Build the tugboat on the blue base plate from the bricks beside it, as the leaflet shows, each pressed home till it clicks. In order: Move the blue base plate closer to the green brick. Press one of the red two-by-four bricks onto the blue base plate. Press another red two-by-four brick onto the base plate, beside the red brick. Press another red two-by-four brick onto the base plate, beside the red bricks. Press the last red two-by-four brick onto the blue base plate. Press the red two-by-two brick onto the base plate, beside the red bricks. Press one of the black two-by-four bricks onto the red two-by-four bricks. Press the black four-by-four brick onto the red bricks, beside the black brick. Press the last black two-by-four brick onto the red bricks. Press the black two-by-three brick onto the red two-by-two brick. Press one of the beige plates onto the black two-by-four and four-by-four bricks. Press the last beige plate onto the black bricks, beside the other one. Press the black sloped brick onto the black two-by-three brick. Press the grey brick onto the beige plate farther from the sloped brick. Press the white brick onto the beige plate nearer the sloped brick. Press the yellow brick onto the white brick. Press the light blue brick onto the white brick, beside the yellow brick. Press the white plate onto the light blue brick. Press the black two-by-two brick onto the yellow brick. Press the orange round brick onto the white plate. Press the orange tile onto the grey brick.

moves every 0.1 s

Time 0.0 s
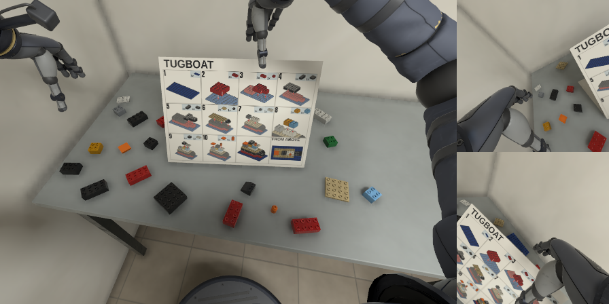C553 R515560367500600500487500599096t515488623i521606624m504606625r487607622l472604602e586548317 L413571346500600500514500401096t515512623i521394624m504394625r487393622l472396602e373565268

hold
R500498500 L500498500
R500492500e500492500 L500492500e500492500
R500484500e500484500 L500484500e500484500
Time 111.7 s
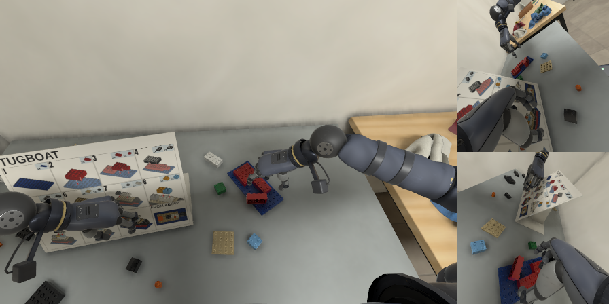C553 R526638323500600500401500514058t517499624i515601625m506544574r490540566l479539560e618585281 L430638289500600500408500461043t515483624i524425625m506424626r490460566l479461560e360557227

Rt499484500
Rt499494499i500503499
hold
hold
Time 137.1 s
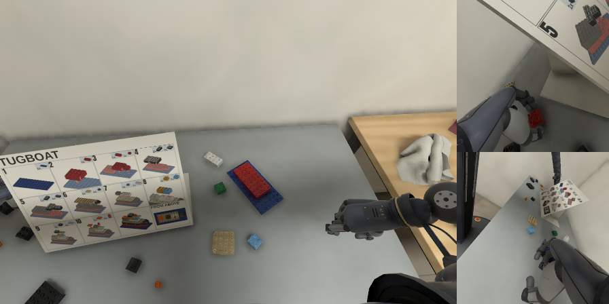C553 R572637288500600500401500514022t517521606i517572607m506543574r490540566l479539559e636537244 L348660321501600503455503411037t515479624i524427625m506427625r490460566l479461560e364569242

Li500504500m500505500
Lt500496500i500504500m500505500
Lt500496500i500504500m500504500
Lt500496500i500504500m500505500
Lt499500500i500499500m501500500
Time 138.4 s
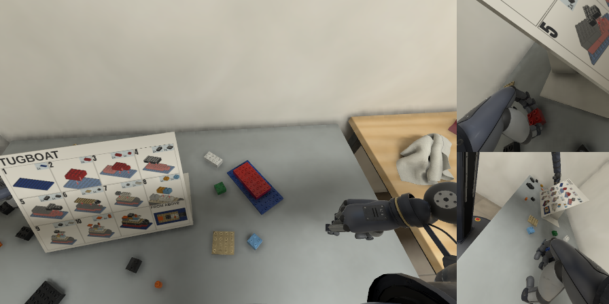C553 R572637288500600500401500514022t517521606i517572607m506543574r490540566l479539559e635537244 L348660321501600503455503411026t515473624i523432625m506433625r490460561l479461554e364569242

L500483500
L500472499r500499498l500499498
L500463499500501500500
L500455500500502500500
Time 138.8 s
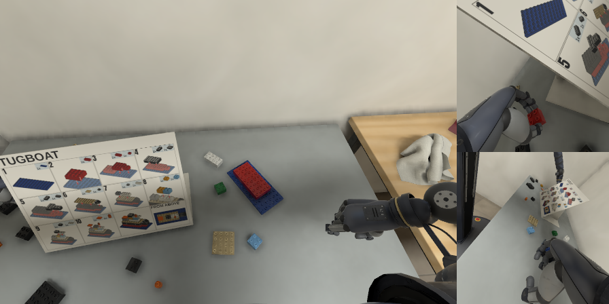C553 R572637288500600500401500514022t517521606i517572607m506543574r490540566l479539559e636537244 L348648321501600503454503411026t515473624i523432625m506433625r490459558l479460552e362563237

L500450500499502500500r500499498l500499499
L500447500499502499500
L500446500500502499500
L500446500500503500500r499498499l500499499
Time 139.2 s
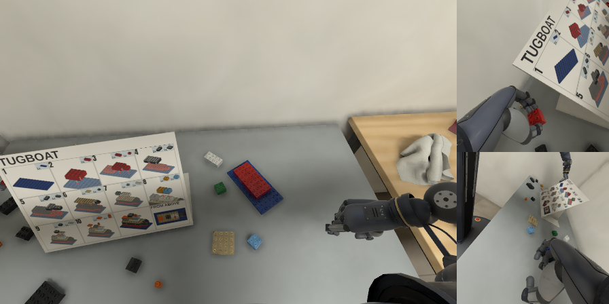C553 R572637287500600500401500514022t517521606i517572607m506543574r490540566l479539559e635537244 L348625321501600502452503413026t515473624i523432625m506433625r490458556l478459551e360555230

L500446500500503500500
L501447500500503499500
L503447500
L509448501499502500500
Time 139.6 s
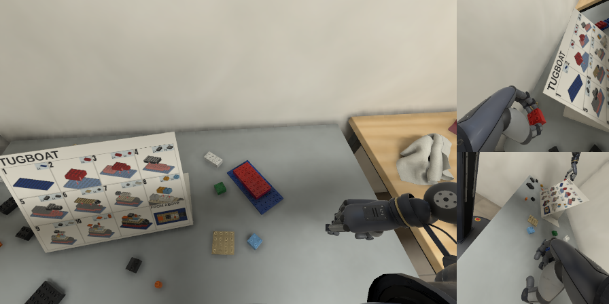C553 R572637287500600500401500514022t517521606i517572607m506543574r490540566l479539559e636537244 L349601321502600503448503415026t515473624i523432625m506433625r490457556l478458550e360552227

L515449500499503500500
L523453500500503500500
L531458501500503500500
L539466501500503499500
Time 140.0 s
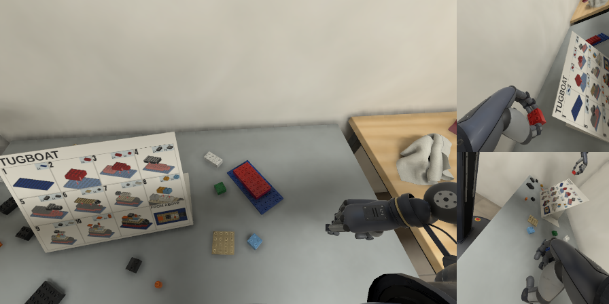C553 R572637288500600500401500514022t517521606i517572607m506543574r490540566l479539559e635537244 L358581321501600502445503417026t515473624i523432625m506433625r490457556l478458550e360550227

L545473501500504499500
L549482500500504500500
L552489500500503500500
L554495501500503499500e501497504
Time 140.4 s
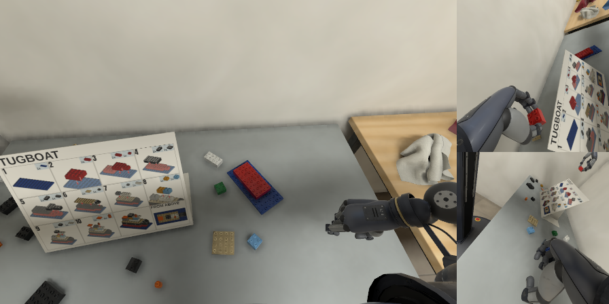C553 R572637288500600500401500514022t517521606i517572607m506543574r490540566l479539559e635537244 L380572321501600502440503420026t515473624i523432625m506433625r490457556l478458550e360549228

Re500502499 L554498501500503499500e500496508
L553500501500503499500e501497511
L554501500500503499500
L554502500500503500500
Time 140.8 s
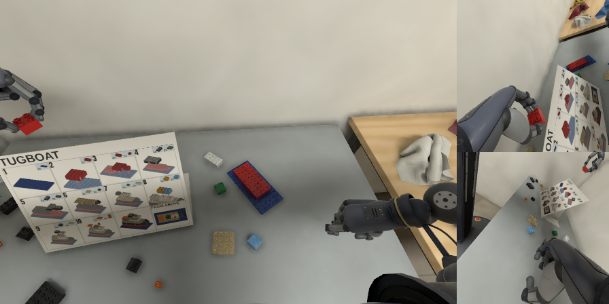C553 R572638288500600500401500514022t517521606i517572607m506543574r490540566l479539559e636537243 L404572322502600502437503423026t515473624i523433625m506433625r490457556l478458550e360548233

L553504501500503500500
L553507501500503499500
L553510500500503499500e506497527
L552513500500503499500
